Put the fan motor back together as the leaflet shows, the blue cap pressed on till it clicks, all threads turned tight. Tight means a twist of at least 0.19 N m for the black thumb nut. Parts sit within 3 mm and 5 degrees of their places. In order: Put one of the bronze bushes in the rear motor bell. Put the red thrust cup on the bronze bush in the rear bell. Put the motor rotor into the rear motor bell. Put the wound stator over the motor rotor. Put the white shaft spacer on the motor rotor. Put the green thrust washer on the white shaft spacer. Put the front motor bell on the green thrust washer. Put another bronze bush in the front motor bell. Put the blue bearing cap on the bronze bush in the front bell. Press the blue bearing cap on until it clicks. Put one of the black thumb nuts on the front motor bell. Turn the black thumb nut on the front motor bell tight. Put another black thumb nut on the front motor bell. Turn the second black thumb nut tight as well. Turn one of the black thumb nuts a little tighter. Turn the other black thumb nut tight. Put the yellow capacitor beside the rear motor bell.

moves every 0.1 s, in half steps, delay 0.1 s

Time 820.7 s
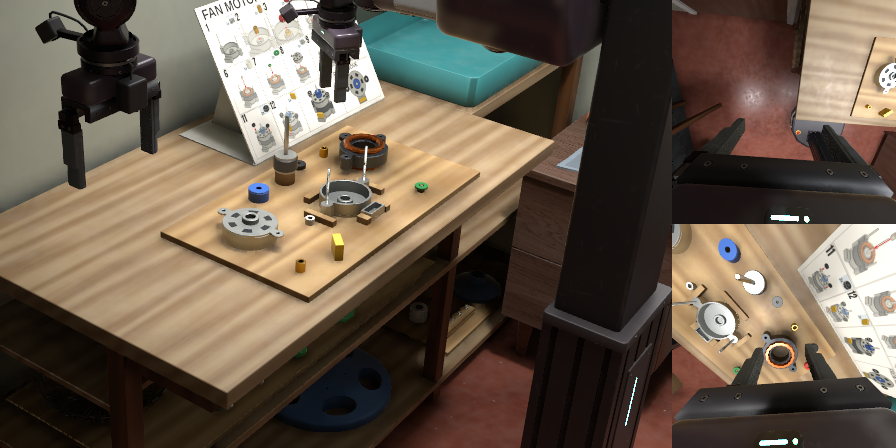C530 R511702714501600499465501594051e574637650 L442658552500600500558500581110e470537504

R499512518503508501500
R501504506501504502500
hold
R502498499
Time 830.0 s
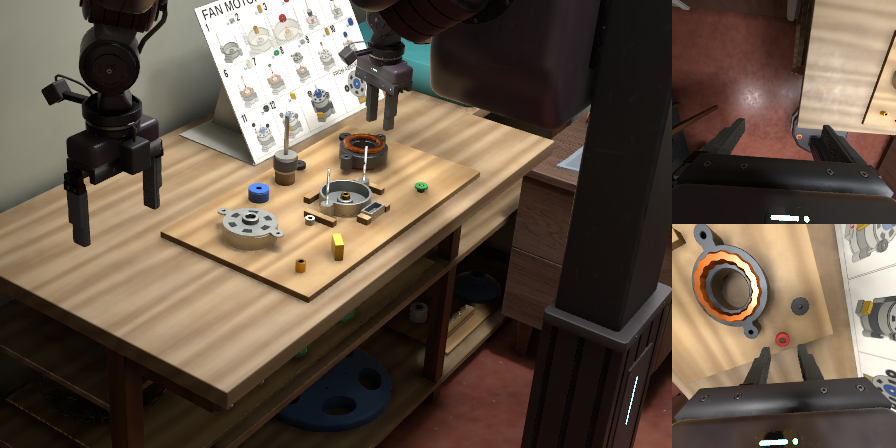C530 R535727740500600499438501578038e581651665 L443678553500600500558500581110e470557504

hold
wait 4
R501498497
hold
hold
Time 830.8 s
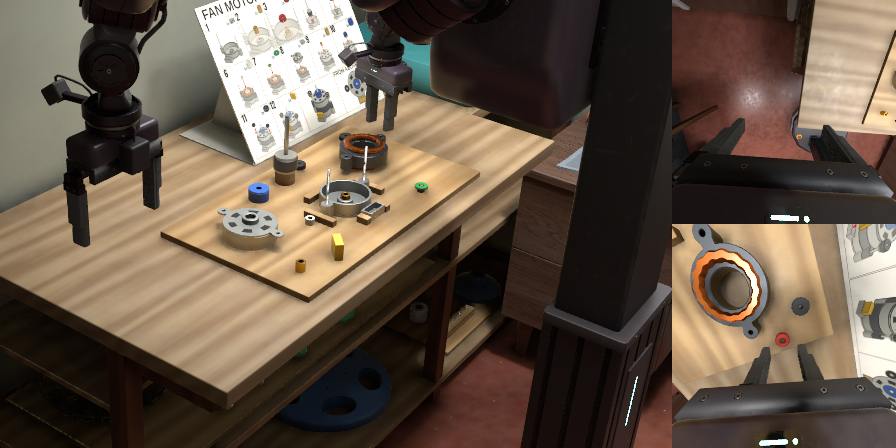C530 R535727740501600500437500578038e581652665 L442678552500600500558500581110e470557504

R501498497
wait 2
R499516494
R496532491e490496502
R497530493
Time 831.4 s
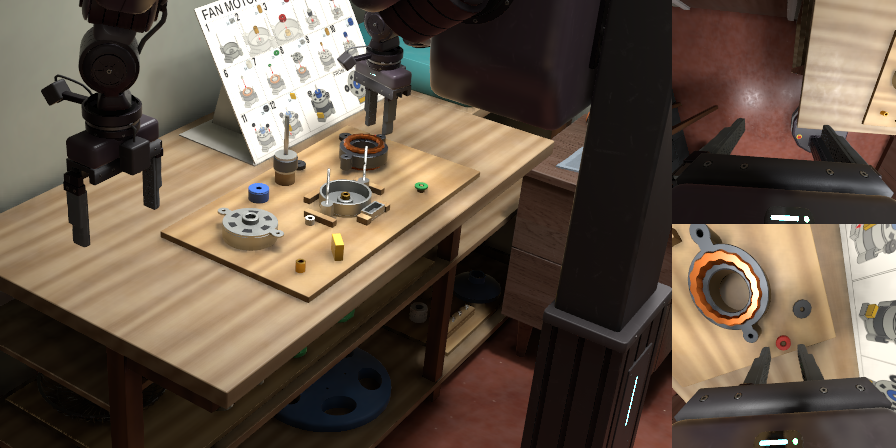C530 R535730739501600500437501578038e581651665 L442678552500600500558500581110e470557504

R500520496
R504510498
hold
hold
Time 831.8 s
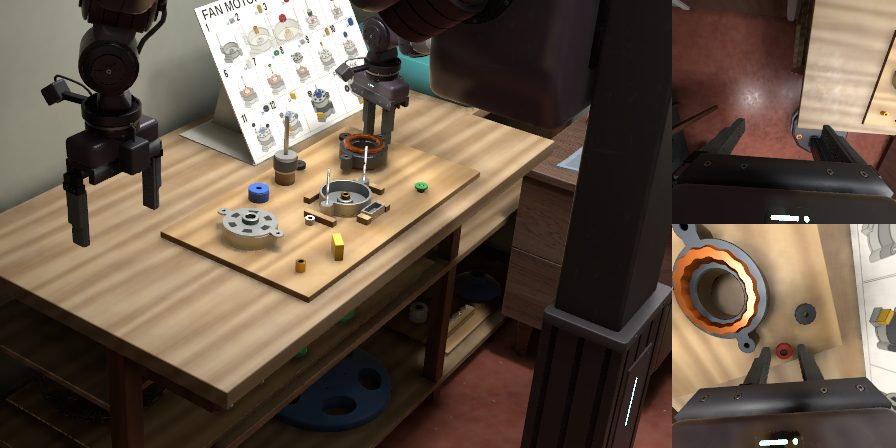C530 R535734738501600500437500578038e580651666 L442678552500600500558500581110e470557504

R502498499500500500481
hold
hold
hold
hold
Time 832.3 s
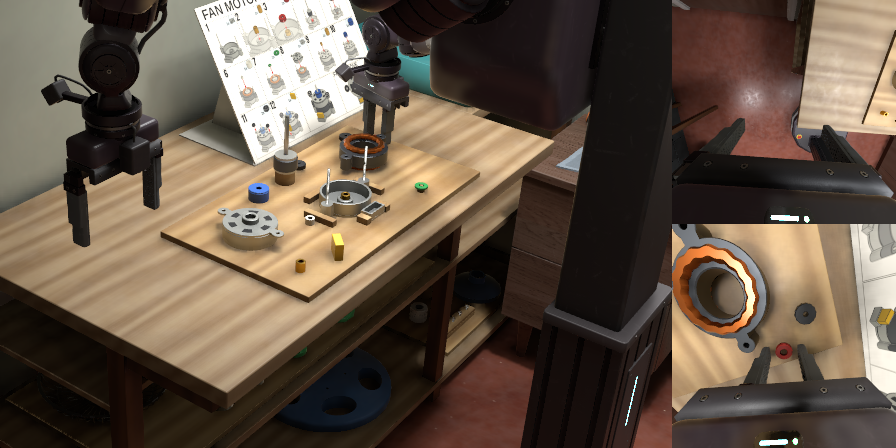C530 R535734738501600500437501578038e580651666 L442678552500600500558500581110e470557504

hold
R501496497
R501484497
R500468496
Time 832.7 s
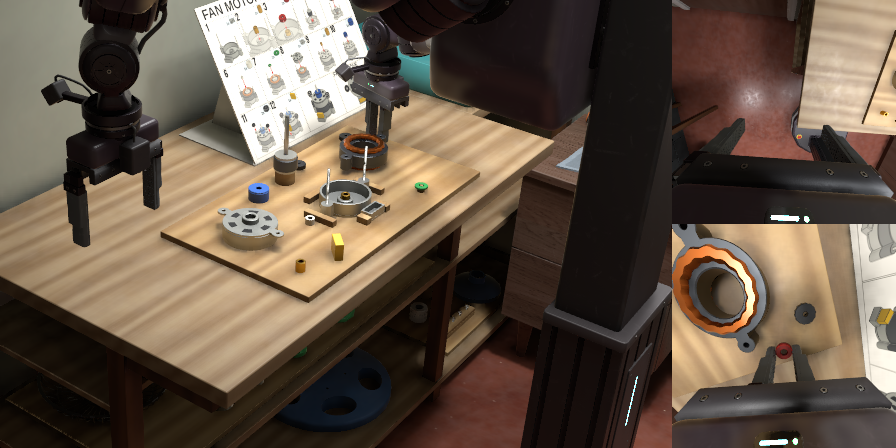C530 R534734738501600500437500578023e580651666 L442678552500600500558500581110e470557504

R494446487
R487432475
R476440456
R466456439
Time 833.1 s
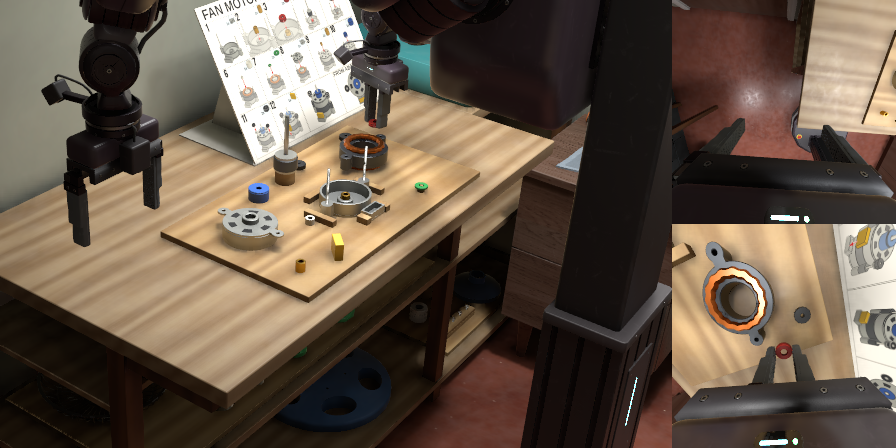C530 R533723736501600500437500578023e580654661 L442678553500600500558500581110e470557504

R459480422
R456500412
R462512405
R470514404
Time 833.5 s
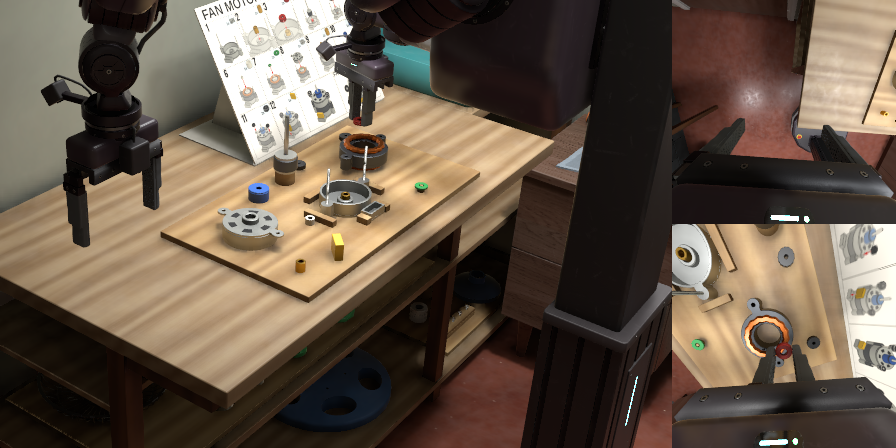C530 R524718720501600500437500578023e580659650 L442678552500600500558500581110e470557504

R478514402
R486514401
R494516399
R500514402
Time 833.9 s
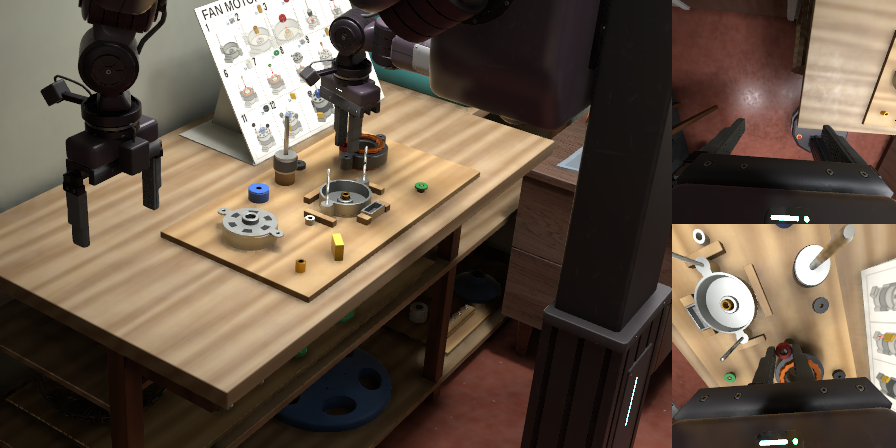C530 R518721698501600500437500578023e584663637 L442678552500600500558500581110e470557504

R505512412
R508510424
R507508447
R505506467
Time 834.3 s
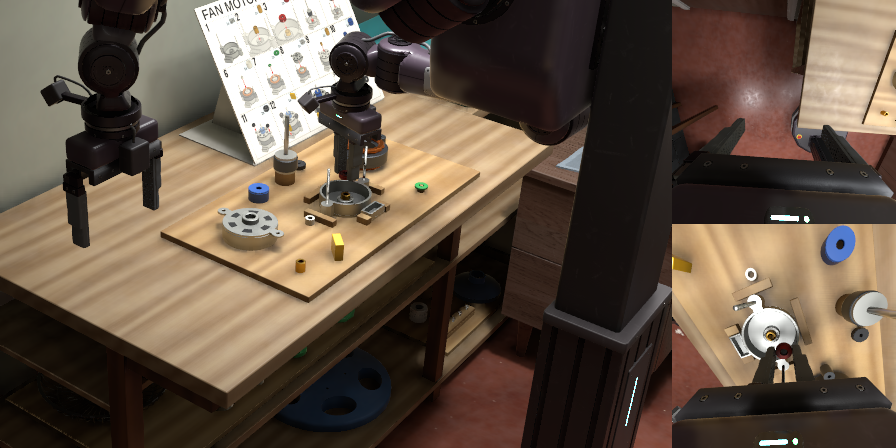C530 R519724678501600500437500578023e593665628 L442678552500600500558500581110e470557504

hold
R503500497
hold
hold
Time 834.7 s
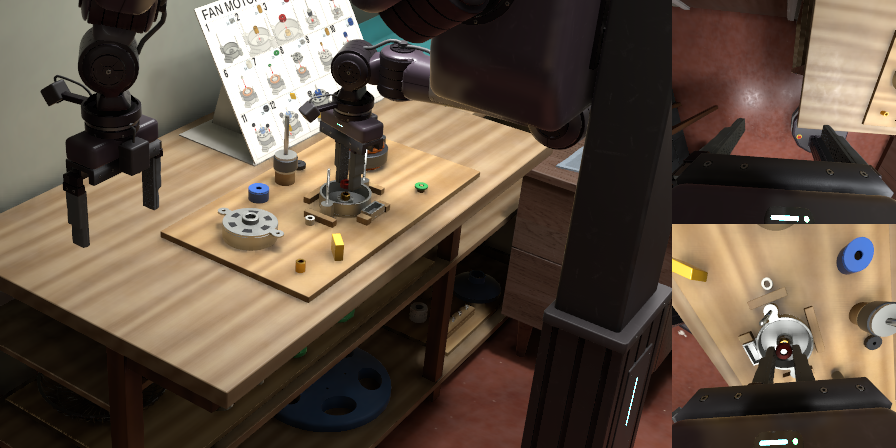C530 R519725674501600500437500578023e595665626 L442678552500600500558500581110e470557504

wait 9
R503500503
hold
hold
hold
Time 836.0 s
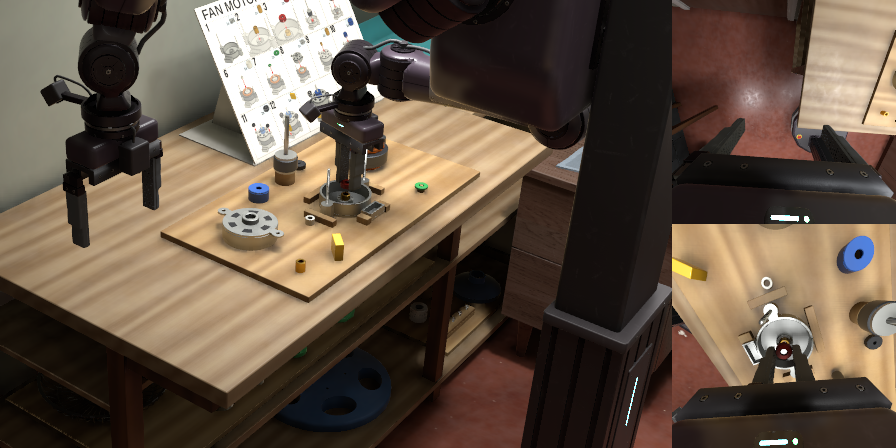C530 R519725674501600500437501578023e595665626 L442678552500600500558500581110e470557504

R501508502
R502516504
R502516504
R501512502
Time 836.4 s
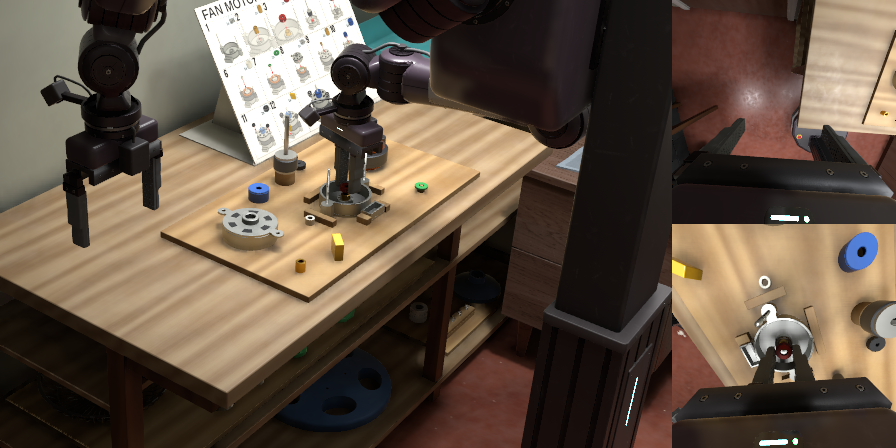C530 R519727674501600500437501578023e595665627 L442678552500600500558500581110e470557504

R502510499
R502508499
R504508498
hold
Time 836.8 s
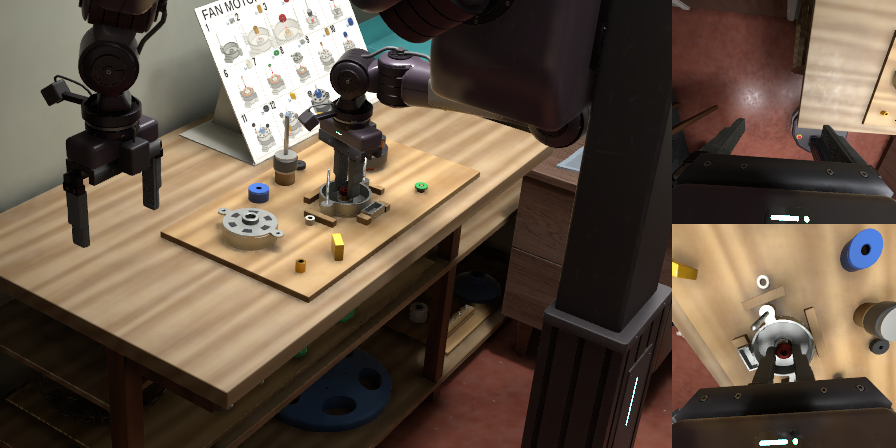C530 R519729674501600500437500578023e595665627 L442678552500600500558500581110e470557504

hold
R503502501500500500510
hold
hold
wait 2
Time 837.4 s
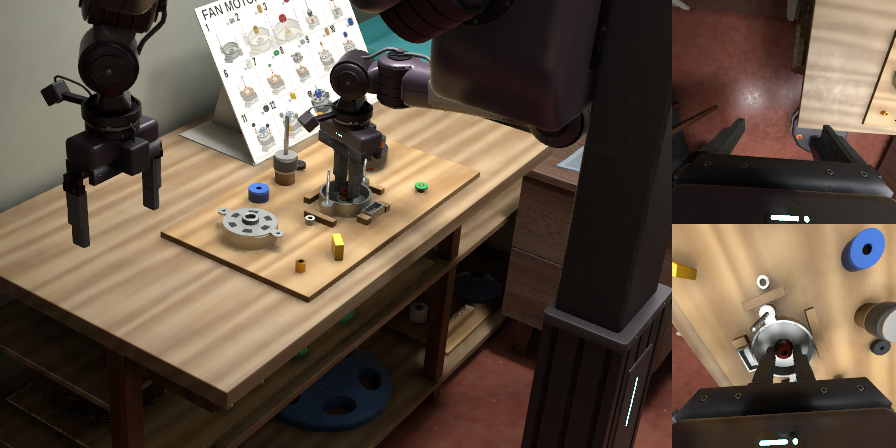C530 R519730674501600500437500578031e595665628 L442678552500600500558500581110e470557504

hold
R504496500
R504486500
R502470499
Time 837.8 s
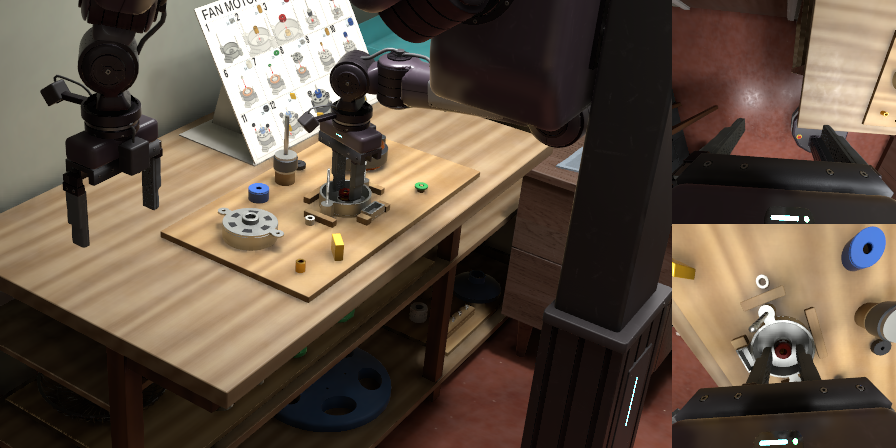C530 R519730674501600500437500578033e595665627 L442678552500600500558500581110e470557504

R498448501
R495430504
R487420510
R478420519
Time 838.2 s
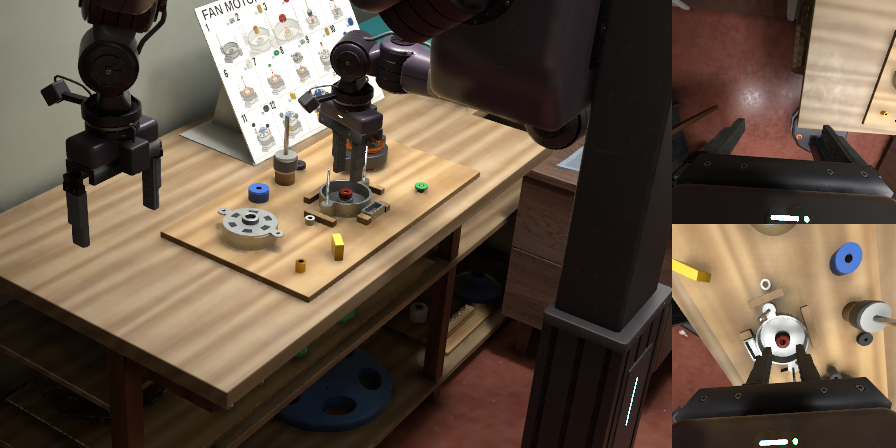C530 R518719675501600500437500578033e593665625 L442678552500600500558500581110e470557504

R463430530
R449446538
R439462545
R434474549
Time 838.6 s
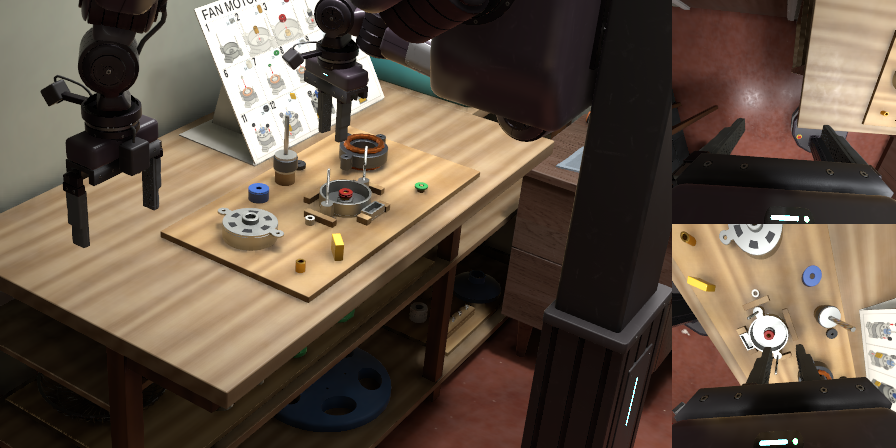C530 R510704681501600500437500578033e582664629 L442678552500600500558500581110e470557504

R439482545
R447486539
R464490527
R481494517
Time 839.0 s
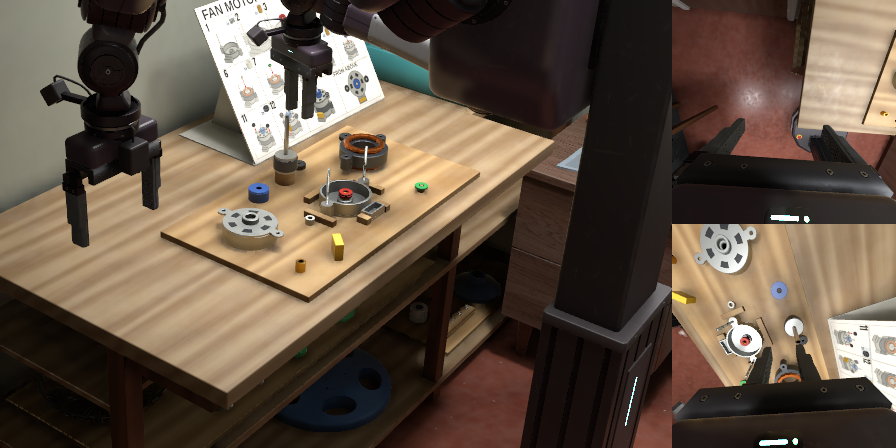C530 R495700691501600500437501578033e569658640 L442678552500600500558500581110e470557504

R494498507
R501498502
hold
hold
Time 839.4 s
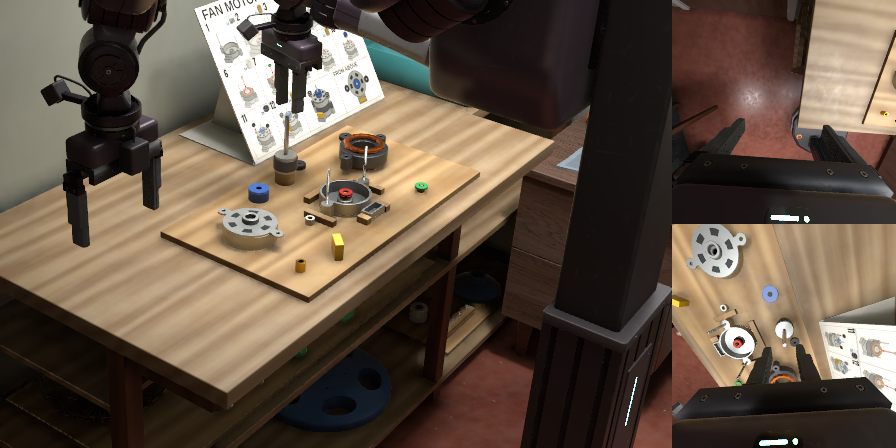C530 R493699693501600500437500578033e566657643 L442678552500600500558500581110e470557504

hold
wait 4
R500518500
R497536499
R500544500
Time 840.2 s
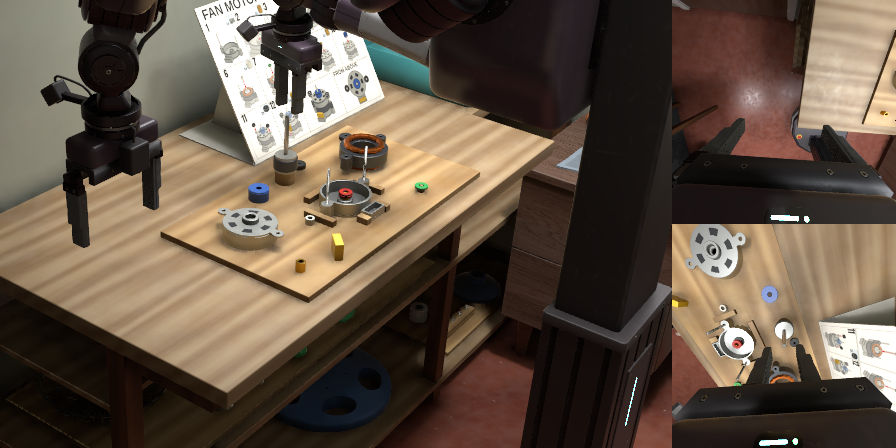C530 R492701693501600500437500578033e566657643 L442678552500600500558500581110e470557504

R502542499
R502534499
R503522501
R503510501
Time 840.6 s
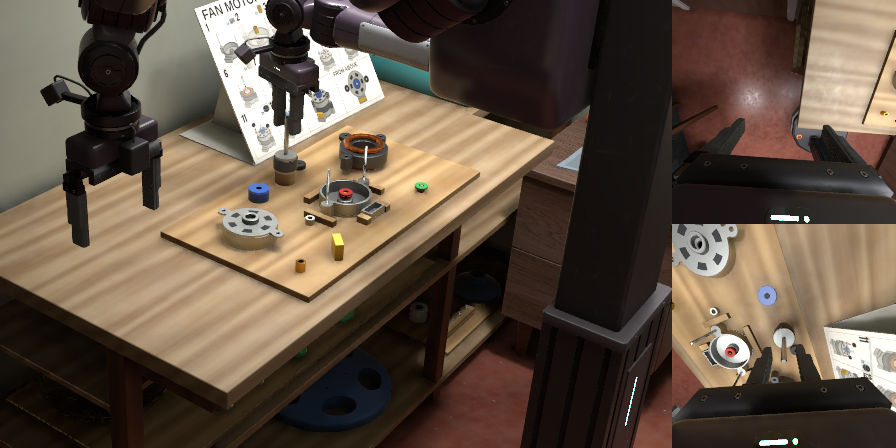C530 R492709693501600500437501578033e568657644 L442678552500600500558500581110e470557504

hold
hold
hold
R503498501501500502467
hold
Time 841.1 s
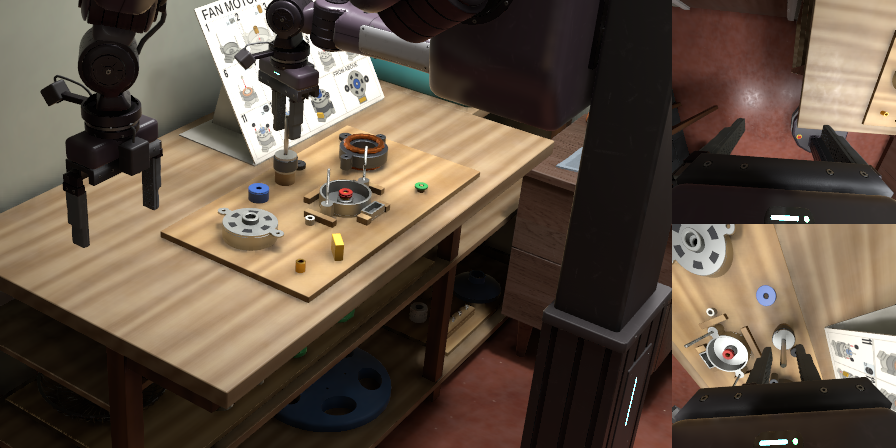C530 R492711693501600500437500578033e568657644 L442678552500600500558500581110e470557504

hold
hold
hold
hold
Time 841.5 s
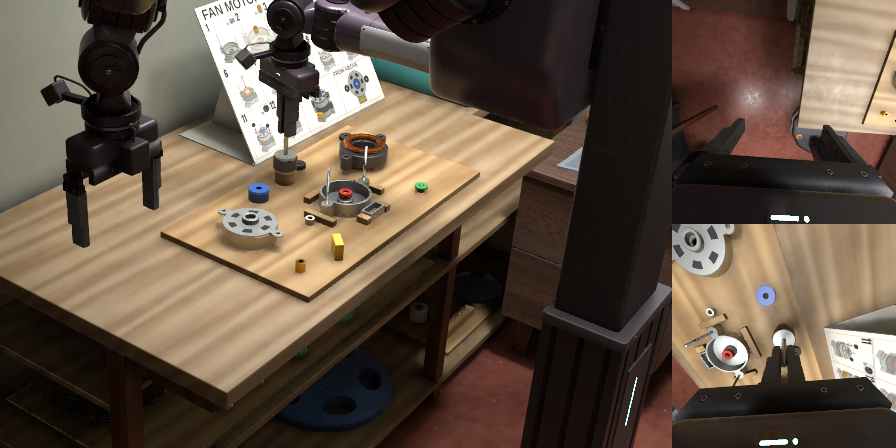C530 R492712693500600500437500578008e568657644 L442678552500600500558500581110e470557504

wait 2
R502496499
R502490499
R503480501
R503470501
R509466496
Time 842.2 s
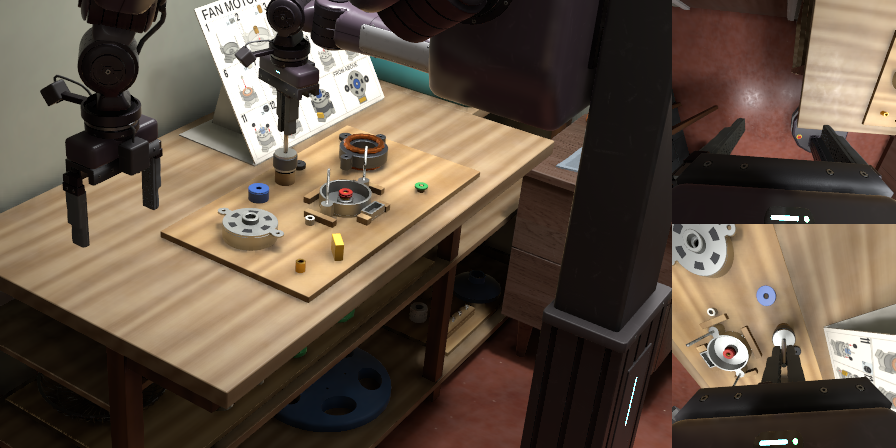C530 R492710693500600500437500578007e568657644 L442678552500600500558500581110e470557504

R519466489
R538470477
R556478464
R567488455
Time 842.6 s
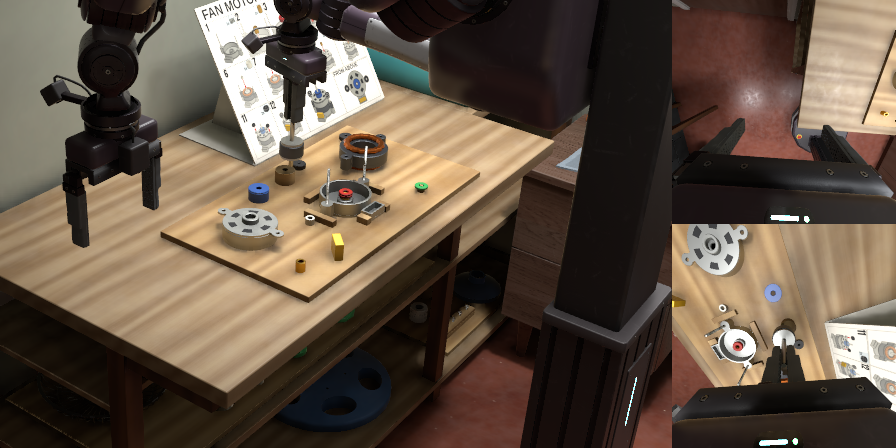C530 R496703690500600501437500578007e570659640 L442678552500600500558500581110e470557504

R576496450
R575502451e560518453
R566504457e555512460
R551502468e541506469
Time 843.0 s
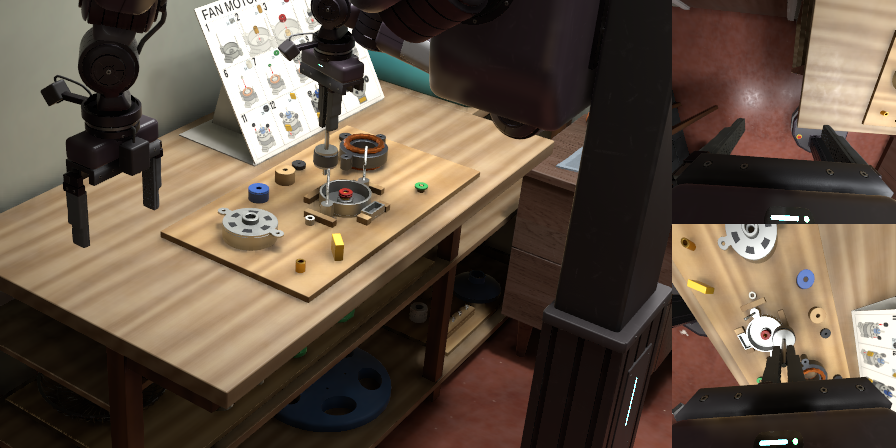C530 R511702680500600501437499578007e584664628 L442678552500600500558500581110e470557504

R532500479e524502480
R519498489
hold
hold
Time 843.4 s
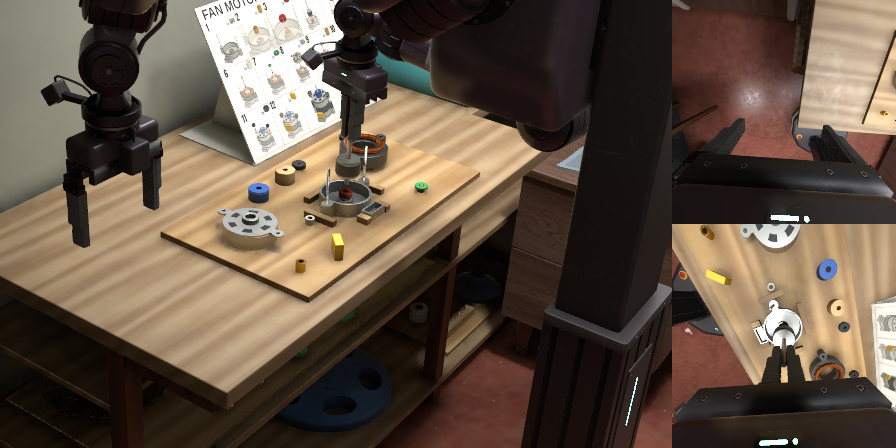C530 R519703674500600500437500578007e591665622 L442678552500600500558500581110e470557504

hold
hold
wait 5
R499506498
R498516495497500499500
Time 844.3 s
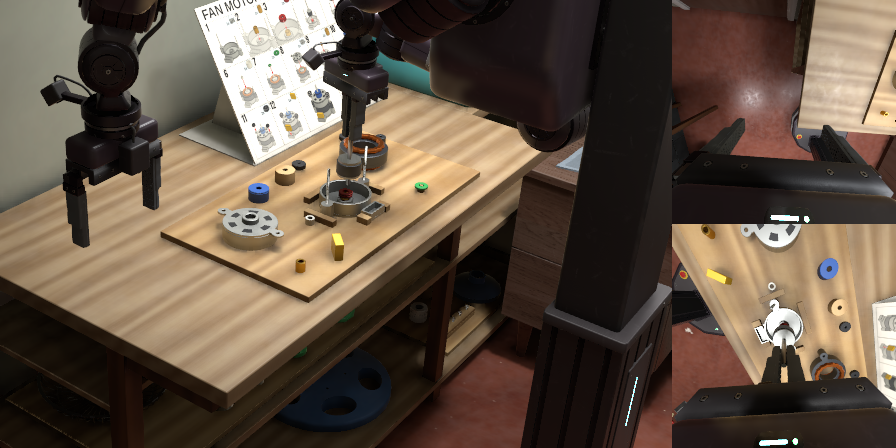C530 R519703674500600500437500578007e591665622 L442678552500600500558500581110e470557504

R498516496
R500512500500500500500
R503516501
R504522500
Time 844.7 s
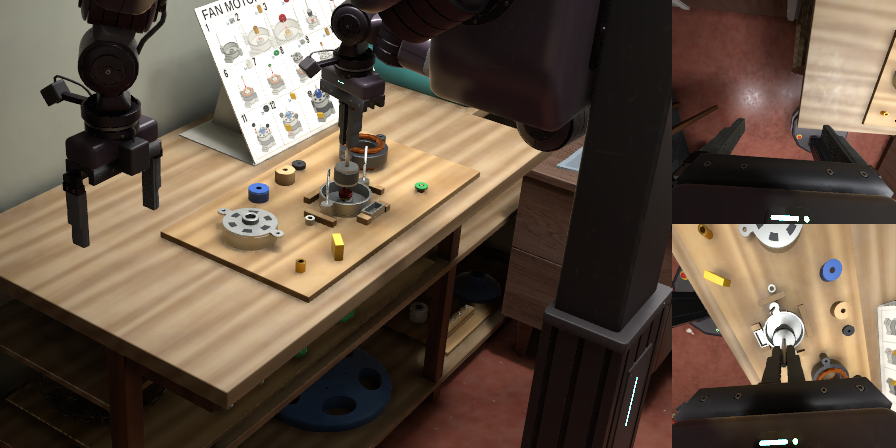C530 R518707674501600500437501578007e591665623 L442678552500600500558500581110e470557504

R504518500
R502512499
R502506499
hold
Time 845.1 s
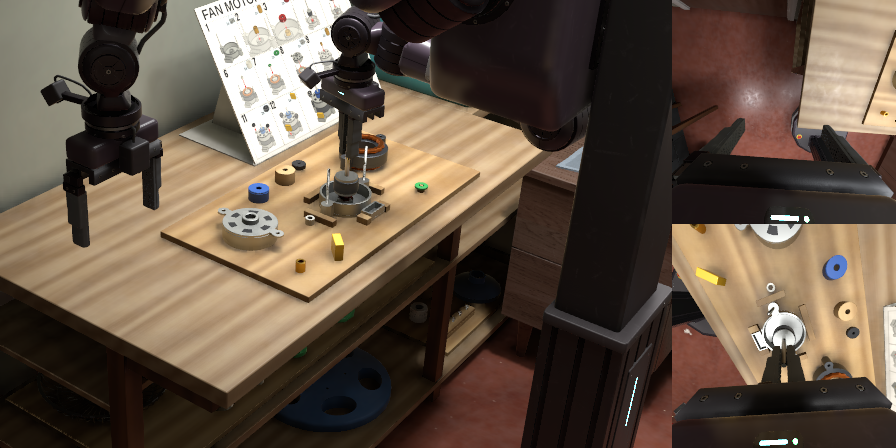C530 R518711674501600500437501578007e592665623 L442678552500600500558500581110e470557504

hold
R503502501500500500540
R503502501500500500540
R503502501500500500540
R503502501500500500540
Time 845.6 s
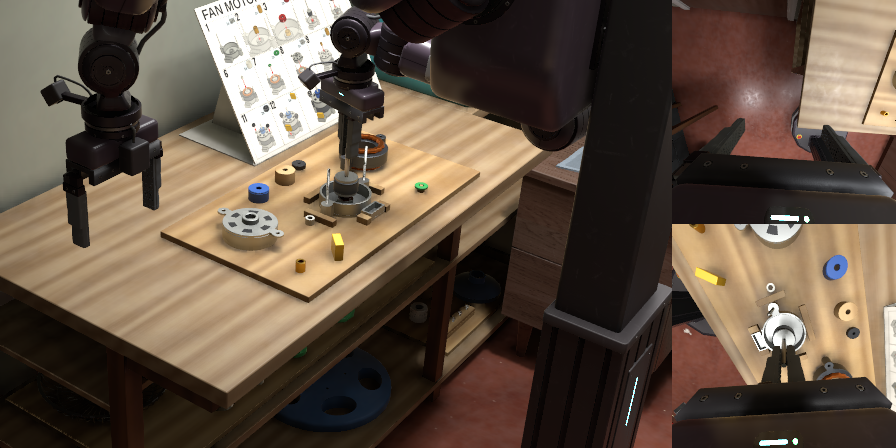C530 R518711674501600500437501578011e592665624 L442678552500600500558500581110e470557504

R503500501500500500540
R504498498501500502540
R504498498501500502540
R503498501500500500540
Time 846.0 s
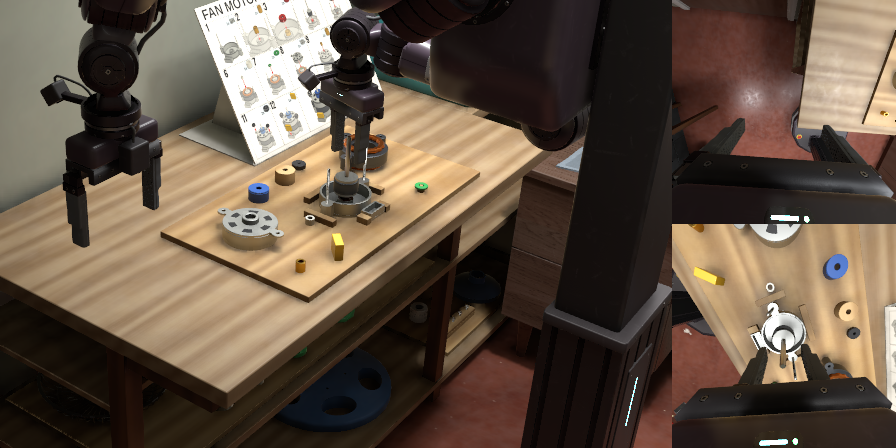C530 R518711674501600500437500578047e593665624 L442678552500600500558500581110e470557504

R503498501498500501540
R503500501498500501530
hold
hold
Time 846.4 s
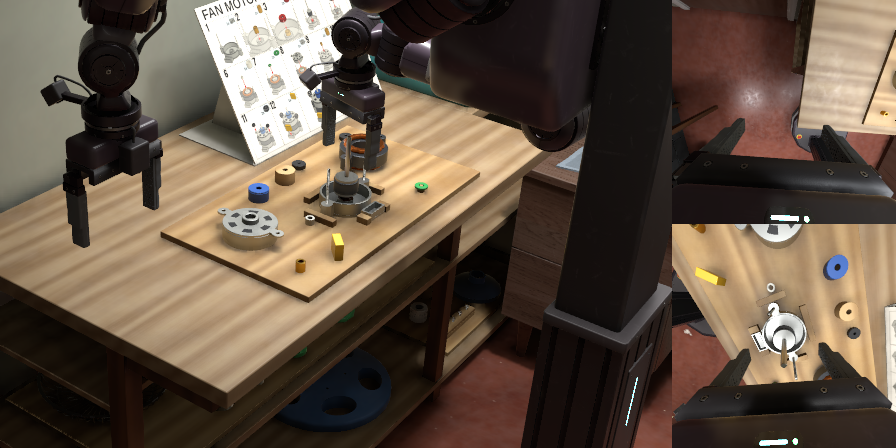C530 R518711674501600499437501578105e592665623 L442678552500600500558500581110e470557504

R503496501
R504490505502498499500
R505482511504496498500
R508480523505490496500
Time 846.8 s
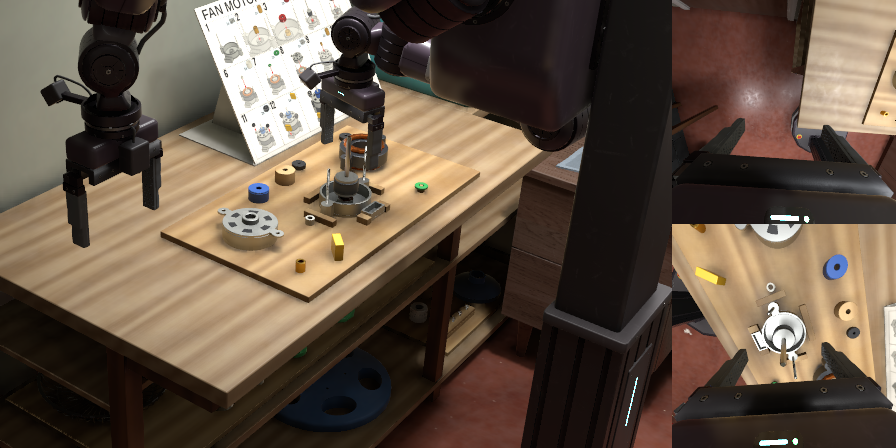C530 R518711674501600500437501577106e592665623 L442678552500600500558500581110e470557504

R512486532506484493500
R514498542507478490500
R516510550510474489500
R517520558513472490500
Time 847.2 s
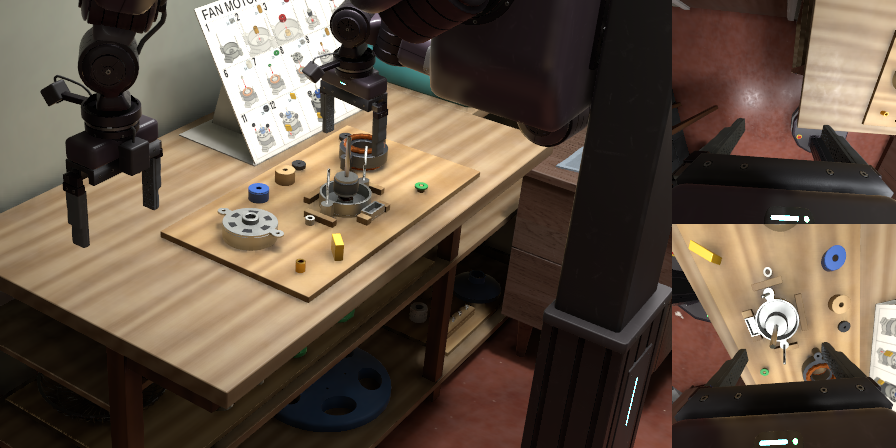C530 R520708681506600505428501569106e591665628 L442678552500600500558500581110e470557504

R520522564514472492500
R519524568514470492500
R518524569516470493500
R518526569516472493500
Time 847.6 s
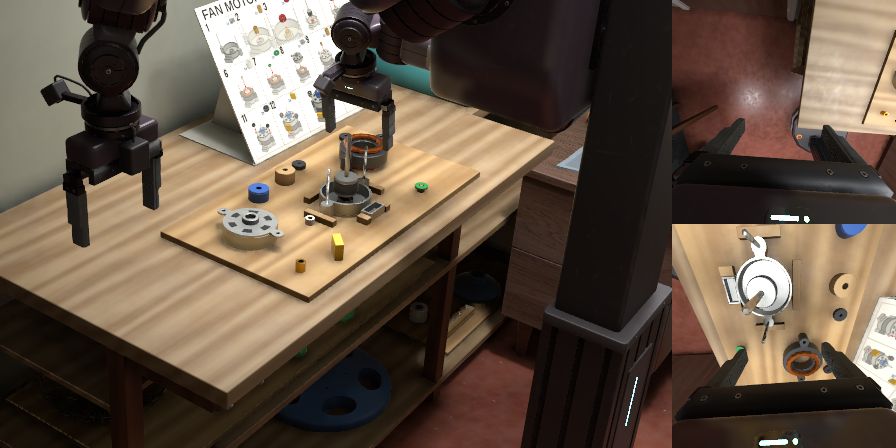C530 R524713695511598517414501552106e595664640 L442678552500600500558500581110e470557504

R518524569515472493500
R514520561514474496500
R514518551512478497500
R509512535508484499500
